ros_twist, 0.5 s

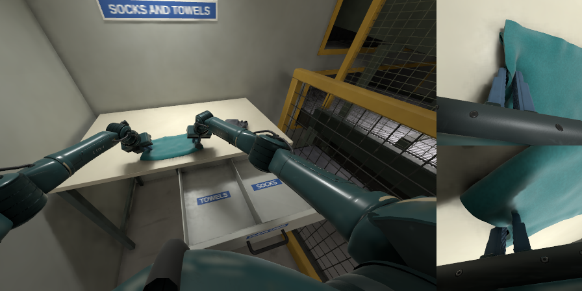R 725 -63 842, 51 19 -84, -2 98 21, 11. L 720 173 841, 51 -17 -84, 1 -98 20, 12. Base. Head -15 40. Camera 110 -22 1313, 74 -20 -64, -26 -97 0

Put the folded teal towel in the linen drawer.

right_twist: {linear: {x: -0.069, y: -0.020, z: 0.120}, angular: {x: -0.05, y: 0.11, z: -0.17}}
right_gripper: {position: 0.006}
left_twist: {linear: {x: -0.027, y: -0.029, z: 0.118}, angular: {x: 0.14, y: 0.03, z: -0.17}}
left_gripper: {position: 0.006}
cmd_vel: {linear: {x: 0.000, y: 0.000}, angular: {z: 0.000}}
head: {pan: 0.00, tilt: 0.00}
